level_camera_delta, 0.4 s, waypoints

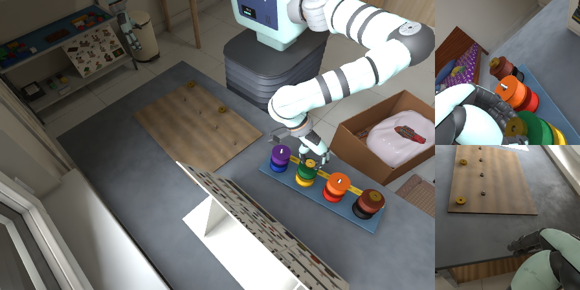R -363 599 1020, 30 89 33, 2 34 -94, 81, tips 13 -10 103, 18 89 104, 3 90 105. L 215 654 419, 0 100 0, -88 0 47, 18, tips 16 -24 104, 20 -57 106, 4 -53 104. Base. Camera 1500, -6 80 60, 100 7 0

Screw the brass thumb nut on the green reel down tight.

R500500499t500500500i500500500m500500500 L500499498500532501485t498475490i498514496m501508496 B500499500
